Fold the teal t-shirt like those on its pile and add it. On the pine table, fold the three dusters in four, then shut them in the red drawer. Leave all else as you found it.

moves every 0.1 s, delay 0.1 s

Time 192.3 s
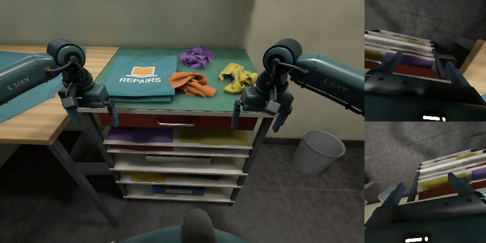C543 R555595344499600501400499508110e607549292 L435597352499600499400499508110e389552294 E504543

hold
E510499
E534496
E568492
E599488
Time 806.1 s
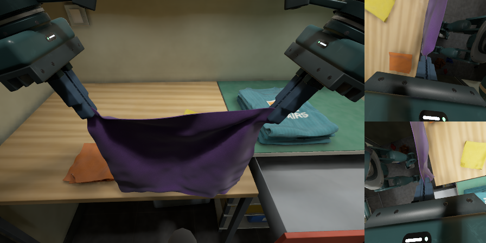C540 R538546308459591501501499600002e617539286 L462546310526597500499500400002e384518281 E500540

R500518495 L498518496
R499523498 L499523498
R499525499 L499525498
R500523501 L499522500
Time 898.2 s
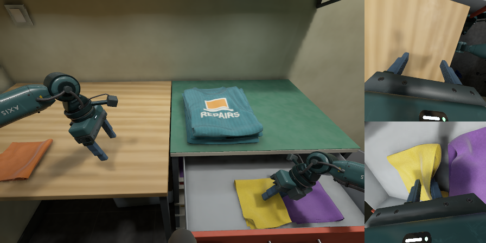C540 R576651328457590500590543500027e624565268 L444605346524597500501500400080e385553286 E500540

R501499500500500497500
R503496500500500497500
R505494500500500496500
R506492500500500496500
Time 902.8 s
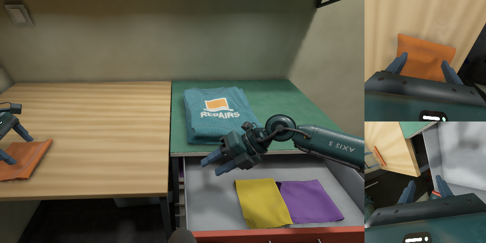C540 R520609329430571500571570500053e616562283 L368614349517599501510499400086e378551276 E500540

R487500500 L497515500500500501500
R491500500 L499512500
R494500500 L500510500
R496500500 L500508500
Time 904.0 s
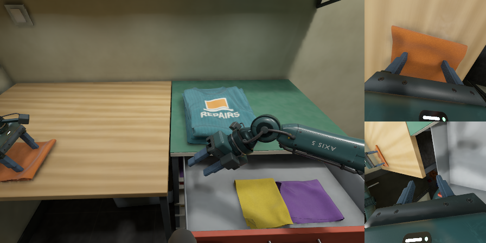C540 R513609330429571500571571500056e612564287 L371622349516599501510499400086e379555277 E500540

L525501497500501498500
L526501497
L525501496
L525502496500501499500
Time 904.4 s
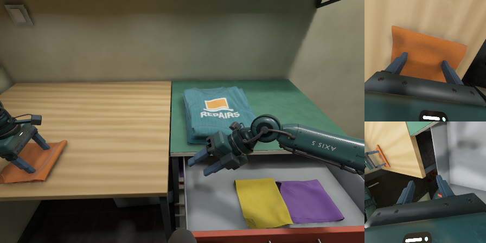C540 R513609329429571500571571500056e612564287 L382622347517599501508499400086e377554274 E500540

L525501496500501498500
L525501496e498497497
L525502496500501499500
L525501496500501499500
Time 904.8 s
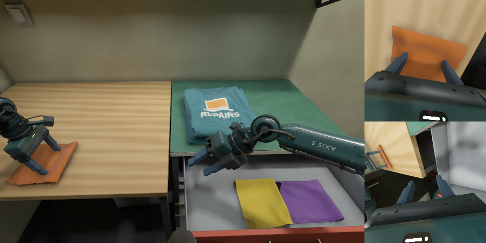C540 R513609329430571500571570500056e612564287 L392622346518598501507499400086e376554272 E500540

L525501496500501498500
L525501496
L525501496
L525502496500501499500
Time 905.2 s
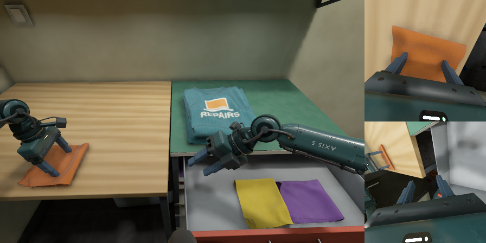C540 R513609329430571500571570500056e612564287 L403622344520598500506499400086e376554272 E500540

L525501496
L525501495500501498500
L525502495
L525501496
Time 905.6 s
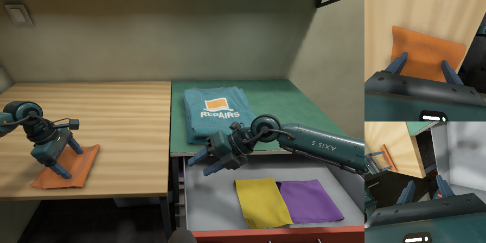C540 R513609330430571500571570500056e612564287 L413622342521598500504499400086e376555273 E500540

L525501496500501499500
L525502496
L525501496
L525501496500500499500
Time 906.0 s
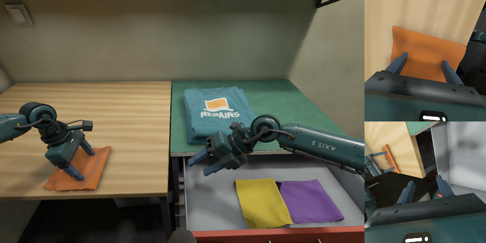C540 R513609330430571500571570500056e612564287 L424622341522598500503499400086e378556275 E500540

L525502496
L526501496
L527501496500501499500
L526502496
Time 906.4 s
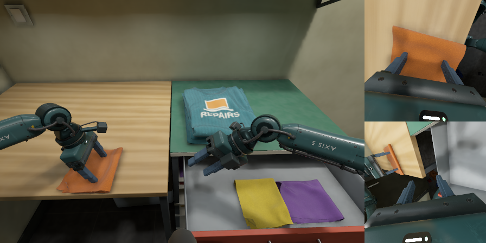C540 R513609330430571500571570500056e612564287 L435622339523597500503499400086e380557278 E500540

L526501495e506499509
L526501495e507499510
L526502496e508504509
L525501496500500499500
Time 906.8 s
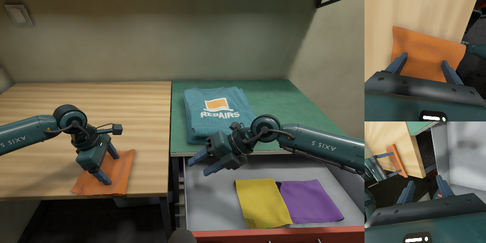C540 R513609329430571500571570500056e612564287 L446622337523597500502499400086e383558282 E500540

L525501496
L524501497
L524501497
L523501497
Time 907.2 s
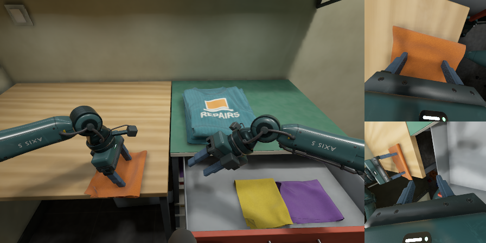C540 R513609329430571500571570500056e612564287 L457622336524597500502499400086e387560286 E500540

L522501498500501499500
L521501498
L520501498
L519501499
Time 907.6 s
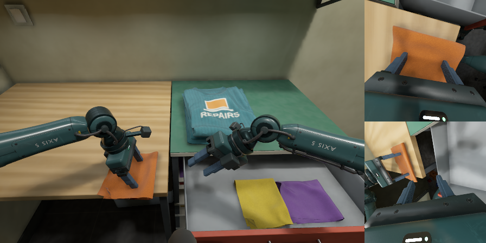C540 R513609329430571500571570500056e612564287 L466622334524597500501499400086e392562291 E500540

L519501499
L518501499
L517501499
L516501499
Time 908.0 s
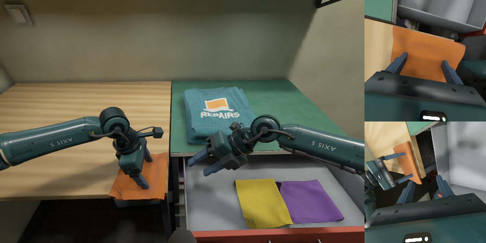C540 R513609329430571500571570500056e612564287 L474622334524597500501499400086e397563294 E500540

L516501500
L516501500
L514501500
L510501500
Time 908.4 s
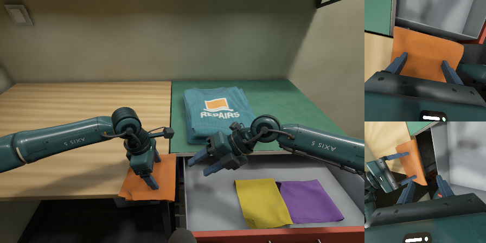C540 R513609329430571500571570500056e612564287 L481622334524597500501499400086e402564298 E500540

L506501500
L503501500
hold
hold
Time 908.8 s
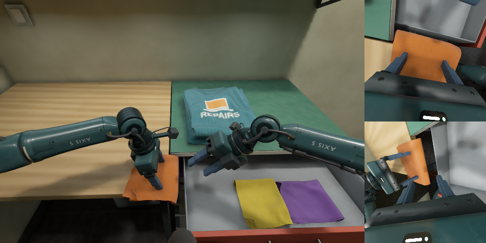C540 R513609329430571500571570500056e612564287 L484622334524597500501499400086e404565299 E500540

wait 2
L500500501
L500498501
L500493501
L499487500
L495481500
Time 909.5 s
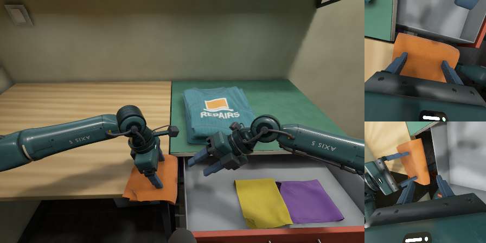C540 R513609329430571500571570500056e612564287 L484620334524597500501499400086e404564299 E500540

L491476501
L480473503
L469473503
L464480504
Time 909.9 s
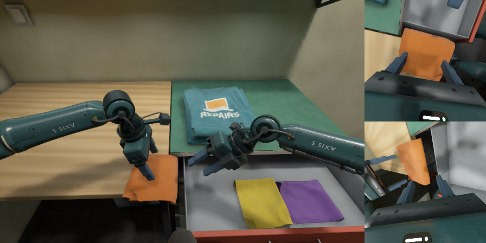C540 R513609329429571500571571500056e612564287 L477609334524597500502500400086e400559298 E500540

L464489503
L462493503
L459495503
L457497503e479490479
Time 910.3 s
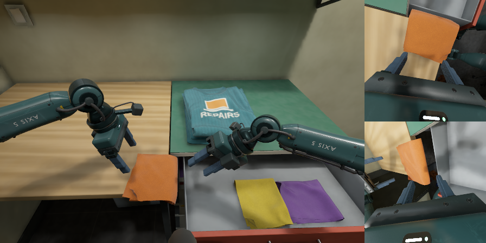C540 R513609329429571500571571500056e612564287 L460604336525597500501500400086e390555290 E500540

L457498503
L467498502
L479500501
L490500501
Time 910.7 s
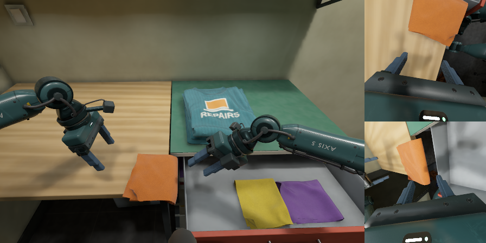C540 R513609329430571500571570500056e612564287 L444603337525597500501499400086e381552281 E500540

hold
hold
hold
R496502501500500501500
R492504503500500503503
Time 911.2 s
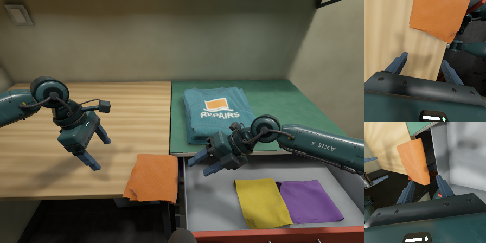C540 R513609329430571500571570500056e612564287 L443603337525597500501499400086e380552280 E500540

R487509504500500505500
R483513505501500506500
R482515504501500507500
R484514503500501507503
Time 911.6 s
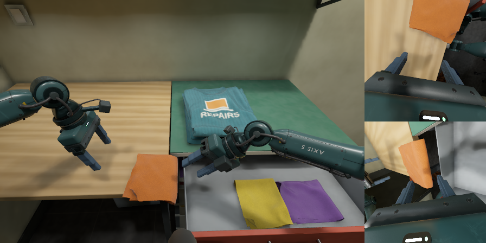C540 R507613331425566500566575500059e608568288 L443603337525597500501499400086e380552280 E500540

R486515502500501506500
R488514502500500505500
R489514501500500505500
R488512500500500504500
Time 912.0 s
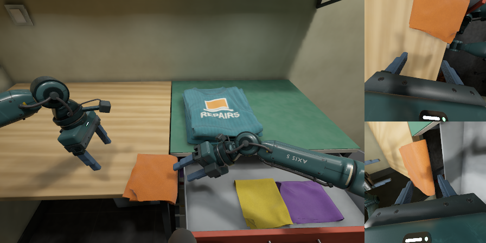C540 R501619332419559500559581500062e604575288 L443603337525597500501499400086e380552280 E500540

R489511500
R489509500
R489507499
R489504500
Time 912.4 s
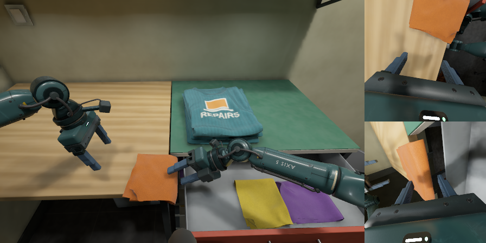C540 R496624333417556500556583500062e599580288 L443603337525597500501499400086e380552280 E500540

R489501500
R488499500500500500497
R490498500500500501500
R493496500500500503500
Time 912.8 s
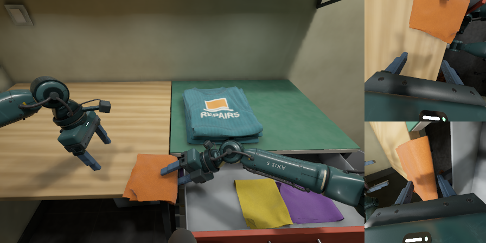C540 R491625333417556500556583500059e596581290 L443603337525597500501499400086e380552280 E500540

R496495500
R498496500
R499497500500500501500
hold
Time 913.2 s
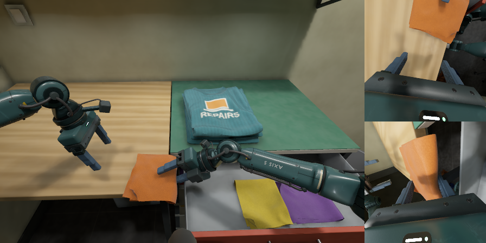C540 R489623333416554500554584500059e595581291 L443603337525597500501499400086e380552280 E500540

hold
R500500500500500500497
hold
R500500500500500500493
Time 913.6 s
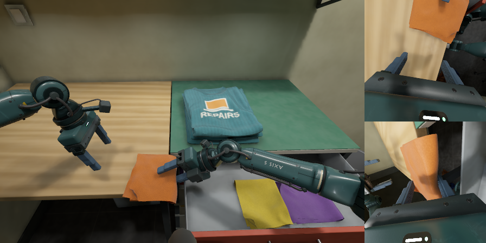C540 R488623333415553500553585500056e595581290 L443603337525597500501499400086e380552280 E500540

R500499500
R501498500500500500494
hold
R501499500501500500494e502496502
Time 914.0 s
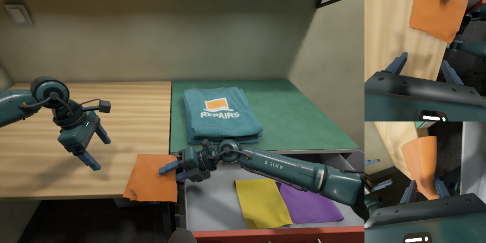C540 R489623333415553500553585500045e595581290 L443603337525597500501499400086e380552280 E500540

R501499500
R501498500500500500494
R501499500
R501499500500500500494
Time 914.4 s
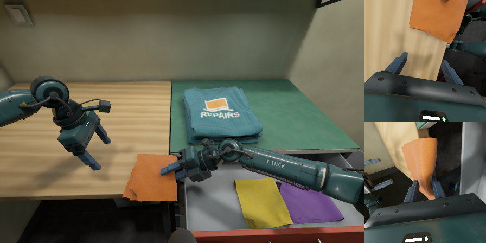C540 R489622333415553501553585500033e596580291 L443603337525597500501499400086e380552280 E500540

R501500500
R501500500500500500493
R502500500500500500494
R501499500500500500493
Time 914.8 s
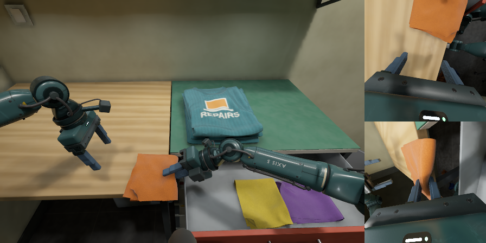C540 R490622333415553501553585500020e596580291 L443603337525597500501499400086e380552280 E500540

hold
R501501500500500500491
R501500500
R502502500
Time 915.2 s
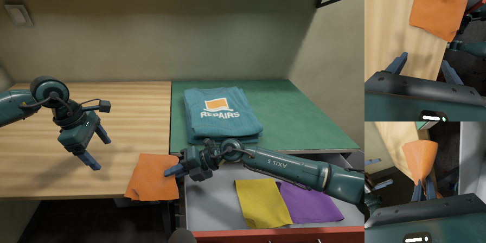C540 R490622332415553501553585500008e596579291 L443603337525597500501499400086e380552280 E500540

hold
R501502500
hold
R501502500
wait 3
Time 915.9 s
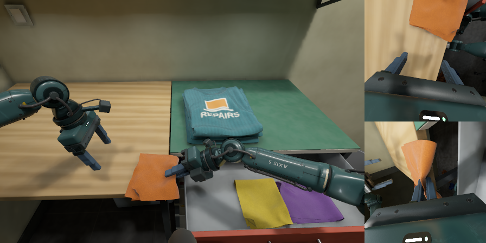C540 R491622333415552501552585500008e597580290 L443603337525597500501499400086e380552280 E500540

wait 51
R504503500
R507503500
R513502500
R517502500
R519502500500500498500
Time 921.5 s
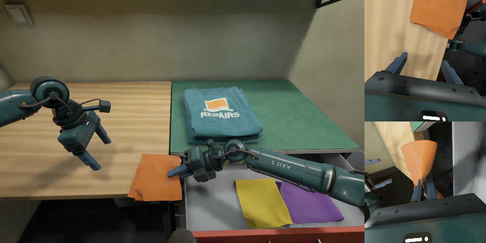C540 R494622332415553501553585500009e599580289 L443603337525597500501499400086e380552280 E500540

R518502499
R517501500499500499500
R517502500
R517502500500500499500
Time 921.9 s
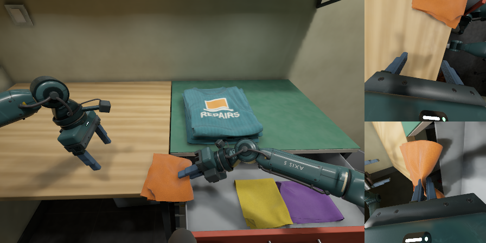C540 R502623332416554500554584500008e604578286 L443603337525597500501499400086e380552280 E500540

R516503499500500498500
R516506499500500498500
R516509498500500498500
R516511498500500498500
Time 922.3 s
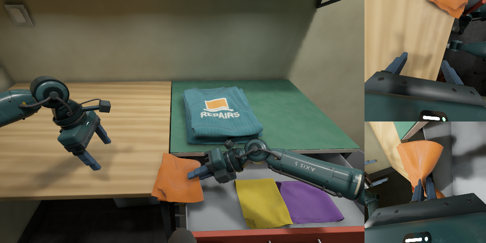C540 R509625332417556500556583500008e608577283 L443603337525597500501499400086e380552280 E500540

R515512497500500497500
R515512498500500497500
R514512498500500498500
R514513498500500497500
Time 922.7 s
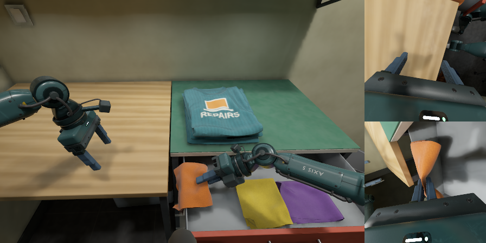C540 R516630331420560500560580500008e610577280 L443603337525597500501499400086e380552280 E500540

R514513497500500496500
R513514498500500496500
R512514498500500496500
R513515498500500495500
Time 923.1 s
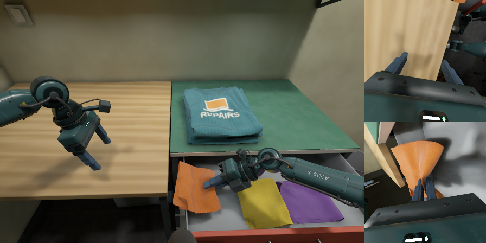C540 R522636330423563500563577500008e612577278 L443603337525597500501499400086e380552280 E500540

R513515498500500495500
R513514498500500496500
R513513498500500495500
R514513498500500495500
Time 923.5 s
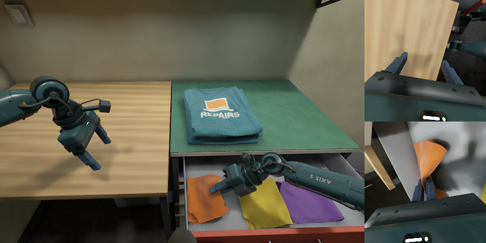C540 R528642329427569500569573500008e613577276 L443603337525597500501499400086e380552280 E500540

R515513499500500495500
R516513498500500494500
R516510499500500494500
R516507500500500496500
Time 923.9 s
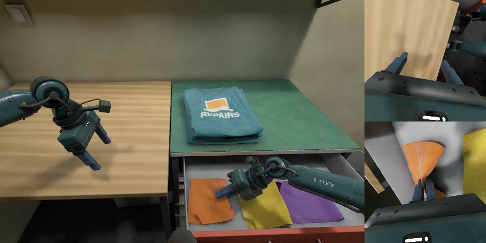C540 R534648328433574500574567500008e614577275 L443603337525597500501499400086e380552280 E500540

R515504500500500497500
R514502500500500497500
R513501500500500497500
R510501500
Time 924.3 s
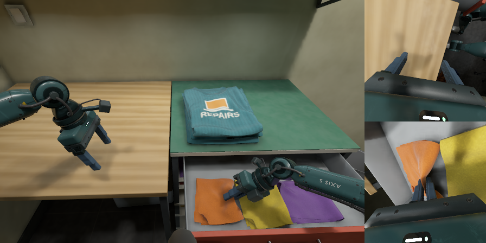C540 R541650328437578500578563500008e616575274 L443603337525597500501499400086e380552280 E500540

R506501500
hold
hold
hold
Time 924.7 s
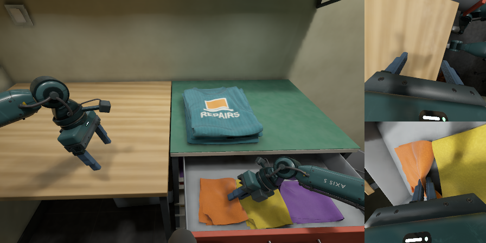C540 R544651328439579500579561500008e617574273 L443603337525597500501499400086e380552280 E500540

R499500500500500498500
R498500500500500496500
R496501501500500493500
R495501501500500490500
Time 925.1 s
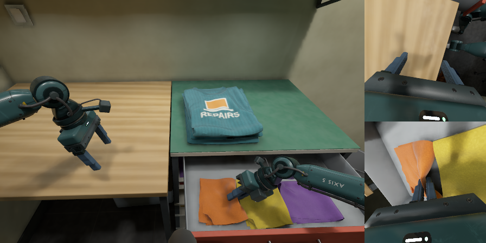C540 R544651328442582500582558499008e616574274 L443603337525597500501499400086e380552280 E500540

R496501500501500489500
R499502500501500490500
R499501500500500493500
R500500500500500496507
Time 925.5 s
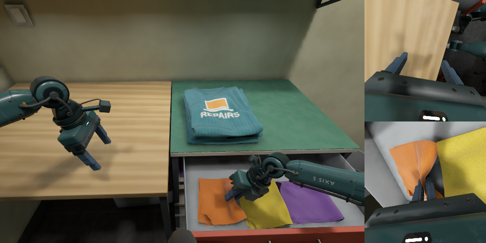C540 R542651328455589501589545500008e614572279 L443603337525597500501499400086e380552280 E500540

hold
R500500500499500499513
R500500500
R500500500500500499503
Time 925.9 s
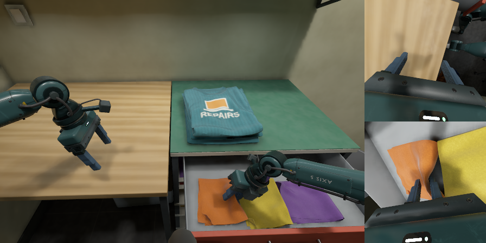C540 R542651328457591500591543499024e614572280 L443603337525597500501499400086e380552280 E500540

R501500500501500498500
R501499500500500497500
R503496500500500497500
R504494500500500496500
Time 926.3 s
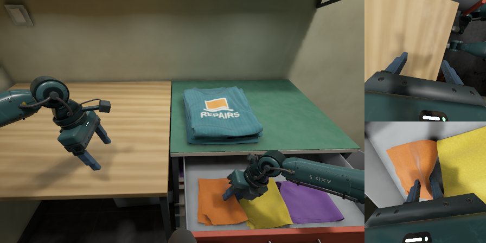C540 R542651328461592500592539500026e613571280 L443603337525597500501499400086e380552280 E500540

R505492500500500496500
R505490500500500496500
R507489500500500496500
R506488500500500496500
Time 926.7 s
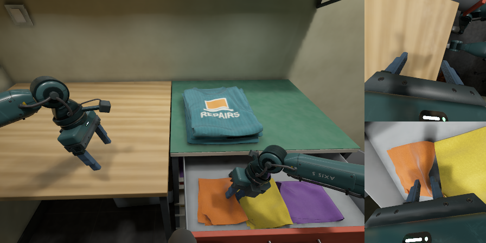C540 R545647328466594501594534499026e614569281 L443603337525597500501499400086e380552280 E500540

R505486500500500496500
R504484500500500496500
R504480499500500497500
R503475498500500498500
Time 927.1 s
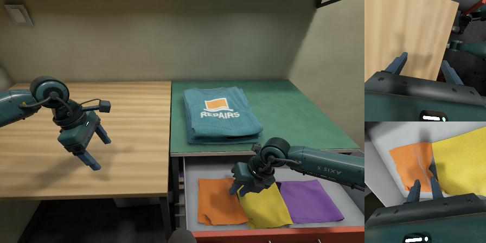C540 R547640328472596501596528499026e616566281 L443603337525597500501499400086e380552280 E500540

R503471497499500498500e505485501
R503470497499500498500e506484500
R504474496500500498500
R505478493500500498500
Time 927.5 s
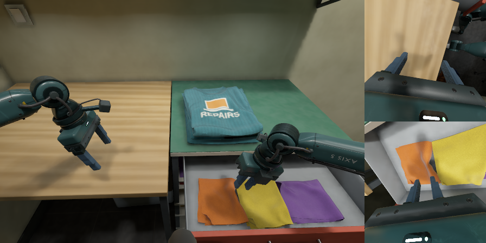C540 R548627326475597501597525499026e618559281 L443603337525597500501499400086e380552280 E500540

R510483485501500498500
R515487476502500498500
R521489467503500499500
R524492461503501499500
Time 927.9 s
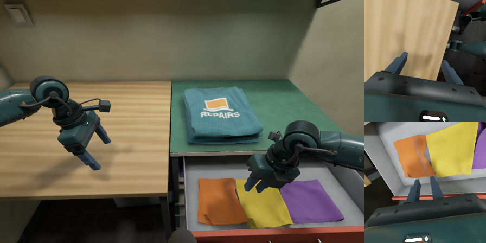C540 R554620318478597503598522500026e624555275 L443603337525597500501499400086e380552280 E500540

R525495460503501499500
R524498463503501499500
R522501466
R520503468502500500500
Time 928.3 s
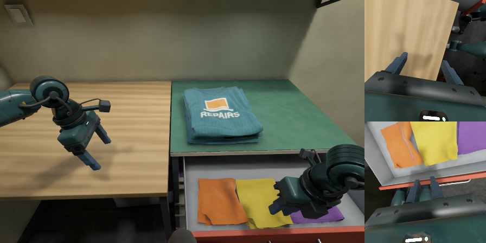C540 R564618301480598509598520499026e633549255 L443603337525597500501499400086e380552280 E500540

R519506470502500500500
R519508470502501500500
R519511471502501500500
R518512473502500500500
